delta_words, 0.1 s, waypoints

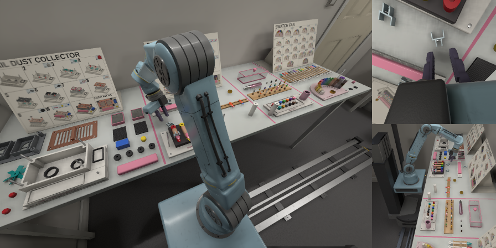R -96 452 461, 35 91 -24, -56 0 -83, 28. Base. Camera 501, 0 75 66, 100 0 0

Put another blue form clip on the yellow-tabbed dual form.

R right 2 down 5 near 2 B500500500
